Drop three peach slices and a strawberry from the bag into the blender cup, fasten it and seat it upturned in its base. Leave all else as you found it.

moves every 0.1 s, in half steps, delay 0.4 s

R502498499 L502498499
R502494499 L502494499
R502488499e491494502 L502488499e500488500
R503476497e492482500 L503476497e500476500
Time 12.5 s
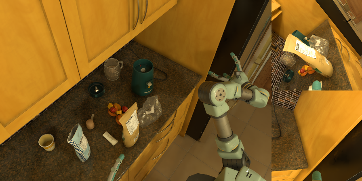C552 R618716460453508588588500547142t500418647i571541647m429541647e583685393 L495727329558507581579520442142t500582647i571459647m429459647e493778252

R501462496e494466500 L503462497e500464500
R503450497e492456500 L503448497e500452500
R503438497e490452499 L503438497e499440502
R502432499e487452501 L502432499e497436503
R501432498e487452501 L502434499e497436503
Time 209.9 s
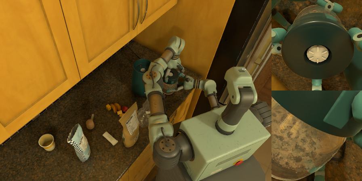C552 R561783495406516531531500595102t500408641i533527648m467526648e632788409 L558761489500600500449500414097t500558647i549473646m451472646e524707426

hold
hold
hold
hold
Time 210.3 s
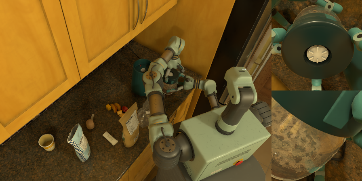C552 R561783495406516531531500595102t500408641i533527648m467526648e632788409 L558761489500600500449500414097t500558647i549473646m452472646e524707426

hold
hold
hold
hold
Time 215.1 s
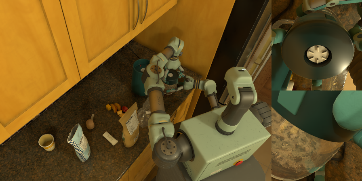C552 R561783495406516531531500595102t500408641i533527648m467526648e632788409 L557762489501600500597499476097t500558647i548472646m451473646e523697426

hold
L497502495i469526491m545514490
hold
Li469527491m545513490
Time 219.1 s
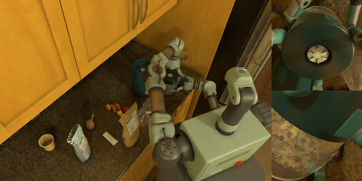C552 R561783495407516534535500594102t500408641i533527647m467526648e631789407 L557762489501600500577499436097t500558647i548472646m450473646e525696426

hold
hold
hold
hold
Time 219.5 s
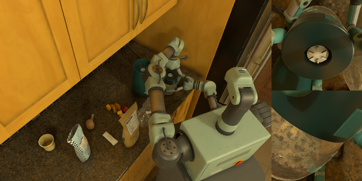C552 R561783495407516535535500594102t500408641i533527647m467526648e630789407 L557762489501600500577499436097t500558647i548473646m451473646e525696426

hold
hold
hold
hold
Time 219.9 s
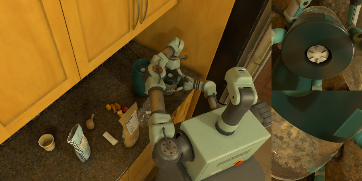C552 R561783495407516535535500594102t500408641i533527647m467526648e630789407 L557763489501600500577499436097t500558647i548473646m451473646e525696426

hold
hold
Lt499470496m546509489
hold
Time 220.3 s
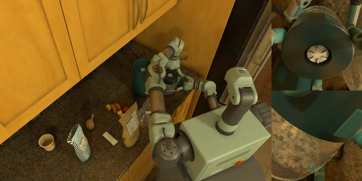C552 R561783495407516535535500594102t500408641i533527647m467526648e630789407 L557763489501600500577499436097t500558647i548473646m451473646e525696426

hold
hold
hold
hold
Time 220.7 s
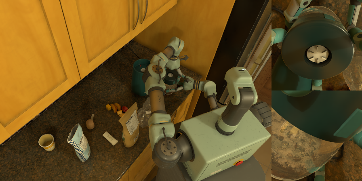C552 R561783495407516535535500594102t500408641i533527647m467526648e630789407 L557763489501600500577499436097t500558647i548473646m451472646e525696426

L499500496
hold
hold
hold
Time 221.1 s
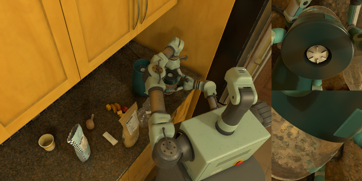C552 R561783495408516535535500594102t500408641i533527647m467526648e630789407 L557763489501600500577499436097t500558647i549473646m451472646e525696426

hold
hold
hold
hold
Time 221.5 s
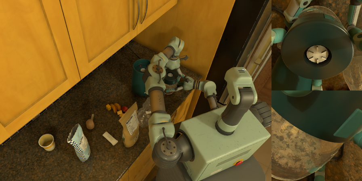C552 R561783495408516535535500594102t500408641i533527647m467526648e630789407 L557762489501600500577499436097t500558647i549473646m451472646e525696426

hold
hold
hold
hold
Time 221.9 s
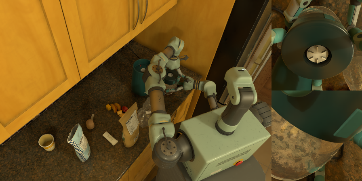C552 R561783495408516535535500594102t500408641i533527647m467526648e630789407 L557762489501600500577499436097t500558647i549473646m451472646e525696426

hold
hold
hold
hold
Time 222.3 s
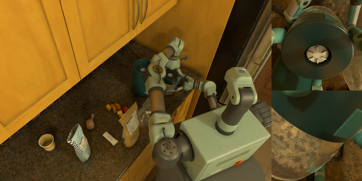C552 R561783495408516535535500594102t500408641i533527647m467526648e630789407 L557762489501600500577499436097t500558647i549473646m451472646e525696426

hold
hold
hold
hold
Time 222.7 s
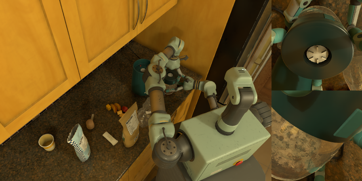C552 R561783495408516535535500594102t500408641i533527647m467526648e630789407 L557762489501600500577499436097t500558647i549473646m451472646e525696426

hold
hold
L497500495502520501500
L497500495502530501500
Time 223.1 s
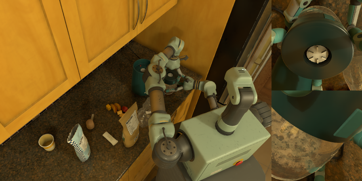C552 R561783495408516535535500594102t500408641i533527647m467526648e630789407 L557762489500600500577499436097t500558647i549473646m451472646e525696426

L499500496502538501500
L499500496502542501500
L499500496502544501500
L500500494502544501500
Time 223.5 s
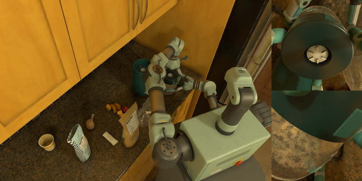C552 R561783495408516535535500594102t500408641i533527647m467526648e630789407 L557762489500600500575499434097t500558647i549473646m451472646e525696426

hold
L504500493501524498500t499472497i467529490m544514490
L506500493501516498500
Lt499473497i466528489m543516489
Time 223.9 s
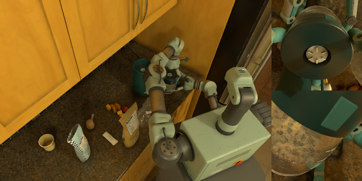C552 R563783495408516535535500594099t500410642i533526647m467524647e631789407 L557763489500600500564500423097t500557646i550473646m453469646e525696426

Rt500523508i498490500m503493500
Rt500524508i497483499m505489499
Rt500525508i493481498m506484497
Rt500525507i492480497m509480495
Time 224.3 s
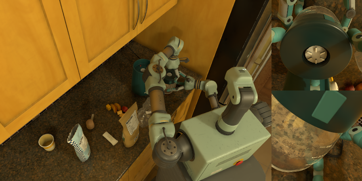C552 R563783495407515534534500594097t500411643i532526647m467523647e632788408 L556763489500600500557500418097t500556647i550472646m453468646e525696426

Rt500526508i491480497
Rt500527508i491480496 Lt499473497i465528489m543517490
hold
hold
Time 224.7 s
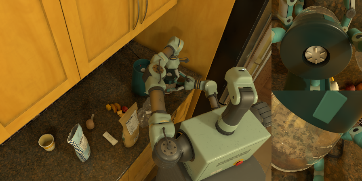C552 R563783495407515533533500594098t500413644i533527647m467524647e632788408 L556762489500600500557500418097t500556647i550472645m453469646e525696426

hold
hold
Li465527489m543518490
hold
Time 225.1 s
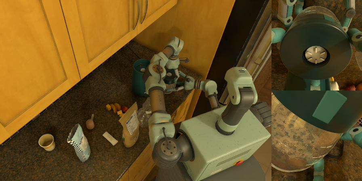C552 R563782495407515533533500594097t500413644i532527646m467524647e632788408 L556762489500600500556500417097t500555647i550472646m452469646e525696426

hold
hold
hold
hold
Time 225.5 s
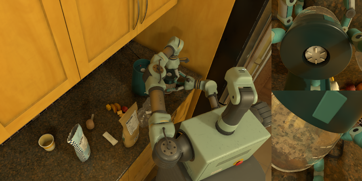C552 R563782495407515533533500594097t500413644i532527646m467524647e632788408 L556762489500600500556500417097t500555647i549471646m452469646e525696426

Rt500498500i511506500m489507500
Rt500484491i515509500m485509500 Li465526489m543518490
Rt500478485i517509500m484509500
Rt500479485i517504499m482506499 Li463522490m539521490
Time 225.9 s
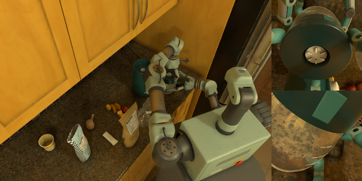C552 R563782495407515533533500594097t500413644i532527646m467524647e632788408 L556762489500600500556500417097t500555647i549471646m452469646e525696426

Rt500486489i503497500m491500499 Li461520491m535523491
Rt500491492i495495500m495496499
Ri493495500m500492498 Li460519491m534524491
Rt500499498i492494500m504490498
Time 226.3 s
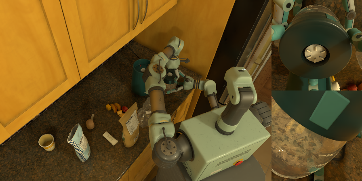C552 R561783495406515531531500595131t500395633i547535646m454532647e631788409 L557762489500600500554500416097t500556647i554475645m457466646e525696426

Ri489492500m506490498 Li459519490m534525491
Ri488491500m508491500 Li458519490
Rt500499499i490491500m508493501
Ri494493500m508496502 Lt500471496i459518489
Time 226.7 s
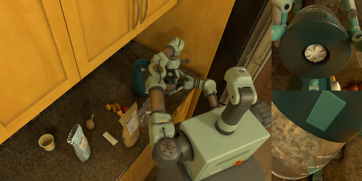C552 R561782495406515531531499595136t500384623i547532646m453528646e632788410 L557762489500600500553500415097t500556647i553474645m456467646e525695426

Ri499496501m508499503
Ri503498500m508502502
Ri506501500m505504501 Li460518490m537524490
Ri508502499m501504498
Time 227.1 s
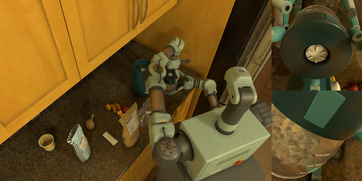C552 R562783496406516531531499595126t500385624i539527647m456525647e632788410 L557762489500600500553500415097t500557647i551473645m454469647e525695426

Ri509503498m494503496
R499496496500500500500i508503498m492500497
Ri504502498m495499499
Ri498500500m498498501
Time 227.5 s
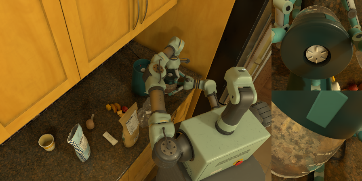C552 R561783495406516531531500595128t500384623i543529647m462529649e632788409 L557762489500600500553500415097t500557647i549472645m453470647e525695426

Ri494498501m500497502
Rm500496502
Ri496498501m501496502
R499496498i495497501m502496500
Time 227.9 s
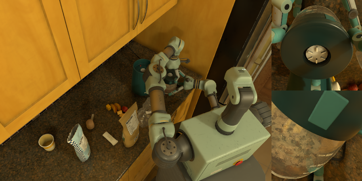C552 R561783495406516531531500595136t500384623i550532645m456530646e632788409 L557762489500600500553500415097t500557647i549472645m452470647e525695426

R499496498i494497501
Ri494496502m502498498
Ri497497501m501500497 Li461518489m537525490
Ri500498500m501501497
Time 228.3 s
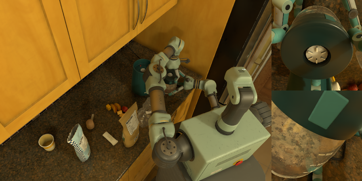C552 R561783495406516531531500595132t500384623i544530646m456527648e632788409 L557762489500600500553500415097t500557647i549472645m452470647e525696426

Ri503499499m501502498
Ri505501498m500503500
Ri507502497m499501502
Ri507502497
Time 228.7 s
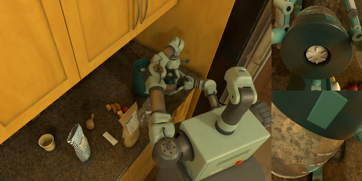C552 R561783495406516531531500595128t500384623i540528648m456527646e632788409 L557762489500600500553500415097t500557647i548472645m451471646e525695426

Ri506502498m500499501
Ri502501501
Ri498500502m500499500
Ri496498502
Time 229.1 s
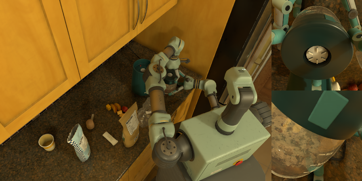C552 R561783495406516530531500595133t500384623i545530645m456530646e632788409 L557762489500600500553500415097t500557647i548471645m451471646e525695426

R510494494t500502501i496497501m499498500 L500494494i463519490m539523490
R525490490t500503502i498497501 L499482496
R543488486t500502501i499496500 L497472495
R553484485i499495500 L497462495
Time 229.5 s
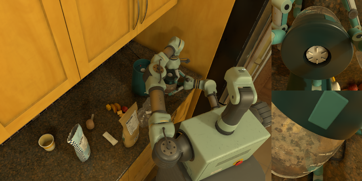C552 R561783495406516531531500595135t500384623i548531645m456529646e632788409 L557762489500600500553500415097t500557647i548471645m451471646e525695426

R560482483e543498493 L497456495
R560480483i500499500e543498493 L500456494
R556484484t500501500i501501500e539498494 L500454494
R547486485 L500456494
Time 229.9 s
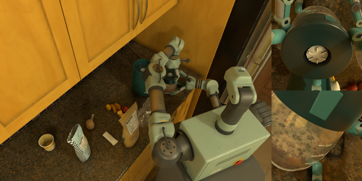C552 R565782494406516531531500595129t500387625i545527646m455527646e635788409 L557761489500600500553500415097t500557647i548471645m451471646e525695426

R534490490m500499500 L500464494
R518492492
hold
L497490495
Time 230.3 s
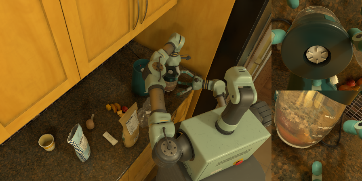C552 R575779492406516531531500595128t500389626i545526646m455527646e642788406 L557755489500600500553500415097t500557647i548471645m451471646e524691426

hold
hold
hold
hold
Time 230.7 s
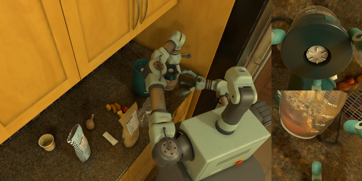C552 R578779491406516531531500595127t500390627i545526646m455526646e646788406 L557753489500600500553500415097t500557647i548471645m451471646e525689425

hold
hold
hold
hold
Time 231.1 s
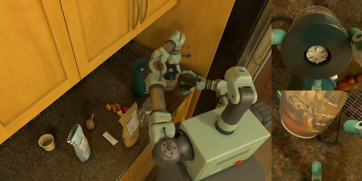C552 R578779491406516531531500595127t500390627i545526646m455526646e646788406 L557752489500600500553500415097t500557647i548471645m451471646e525689425

hold
hold
hold
hold
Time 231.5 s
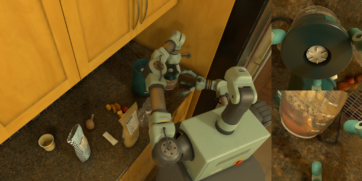C552 R578779491406516531531500595127t500390627i545526646m455526646e646788406 L557752489500600500553500415097t500557647i548471645m451471646e525689425

Li463520490
hold
hold
hold
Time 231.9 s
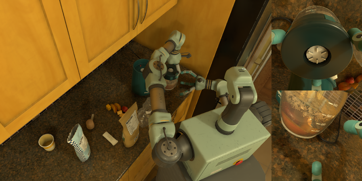C552 R578779491406516531531500595127t500390627i545526646m455526646e646788406 L557752489500600500553500415097t500557647i548471645m451471646e525689425

hold
hold
hold
hold
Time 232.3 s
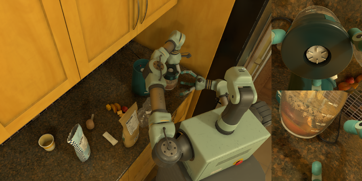C552 R578779491406516531531500595127t500390627i545526646m455526646e646788406 L557752489500600500553500415097t500557647i548471645m451471647e525689425

hold
hold
hold
hold
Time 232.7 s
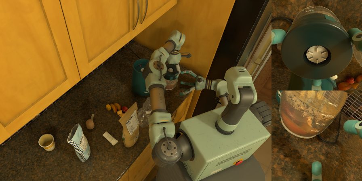C552 R578779491406516531531500595127t500390627i545526646m455526646e646788406 L557752489500600500553500415097t500557647i548471645m451471647e525689425

hold
R503480488496500509500t500521514i519511500m481511500 L506472483504496493500e476500498
R507462479489498520500t500528519i526515500m478512501 L515450473506490483500e450488493
R515440467483496535500t500524516m480511500 L522428464508486475500e431478486
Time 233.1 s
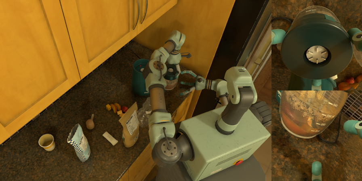C552 R578779491406516531531500595127t500390627i545526646m455526646e646788406 L557752489500600500553500415097t500557647i548471645m451471647e525689425

R519424459479496542500m489506499 L525416461508484471500e429476479
R525416453477494548500 L526414457508484469500e431478480
R530414450479494550500 L524412457509484467500e429480478
R534418447483492551500 L518414455509486467500
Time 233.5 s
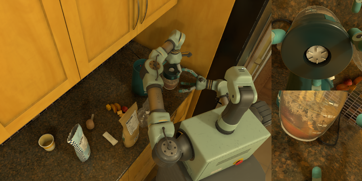C552 R579777490406513530531503595139t500407640i561535648m440535648e646788405 L558750488503600501555499416097t500557647i548471645m451471646e521688425

R536420447485490552500 L510412453507486465500
R534422449486490552500 L503412449507488465500
R529426452489488551500 L495414447508490463500
R521432458491488551500e467510477 L491416446508494463500
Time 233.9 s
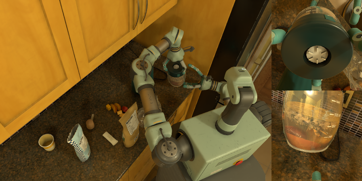C552 R583763483404490527524523594142t500418647i571541646m429541647e648789400 L563736482521598507562493422097t500557647i548471645m451471646e509684422

R515438465493486550500e456508487 L487418445506494462500
R508444471493484550500 L485418445505496464500
R504448478494484548500 L483420446505496464500
R501456482496486540500 L484424448507496467500i464521490m540522490
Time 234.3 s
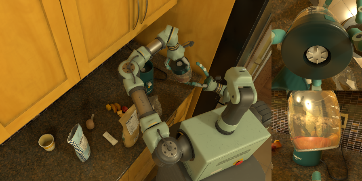C552 R588750475409465523511535593142t500418647i571541646m429541647e648791394 L564723475538592513565483426097t500557647i548471645m451471646e496683417

R500464485496488532500 L487434455506496470500
L492454469
R500488494499496510500 L495472480501498488500
hold
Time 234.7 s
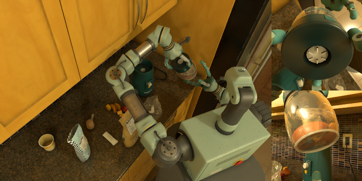C552 R590741471420443518493539592142t500418647i571541646m429541647e642792392 L562711467554582516563473427097t500557647i548471645m451471646e484685411

L499492496501500496500
hold
hold
L499494496501500496500
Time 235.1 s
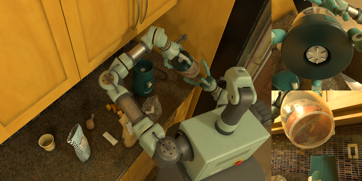C552 R590737469426435516485539591142t500418647i571541646m429541647e637792391 L561705463562576518561468428097t500557647i548471645m451471646e478687407

hold
hold
hold
hold
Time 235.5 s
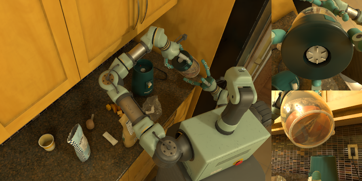C552 R590738470426434515484539591142t500418647i571541646m429541647e637792392 L561704463562576518561467428097t500557647i548471645m451471646e477687407

hold
hold
hold
hold
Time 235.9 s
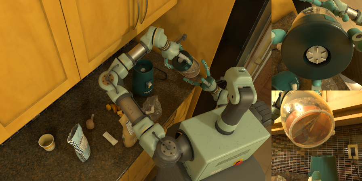C552 R590737469426434515485539591142t500418647i571541646m429541647e637792392 L561704462563576518561467428097t500557647i548471645m451471646e477687407

hold
hold
hold
hold
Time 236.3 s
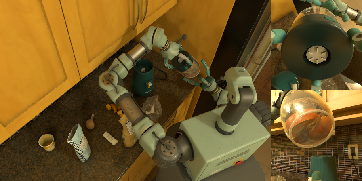C552 R590738469426434515485539591142t500418647i571541646m429541647e637792392 L561705463563576518561467428097t500557647i548471645m451471646e477687407

hold
hold
hold
hold
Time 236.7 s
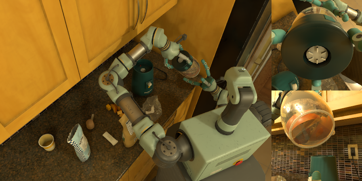C552 R590738469426434515485539591142t500418647i571541646m429541647e637792392 L561705463563576518561467428097t500556647i548471645m451471646e477687407

R497494497
R483480494501498502500
R465466491
R455456488501496502500
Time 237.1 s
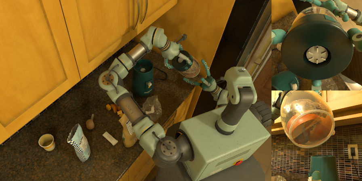C552 R590737469426434515485539591142t500418647i571541646m429541647e637792392 L561705462563576518561467428097t500556647i548471645m451471646e477687407

R454454488501496502500
R458456487
R464458487
R468460488502500501500e468498510
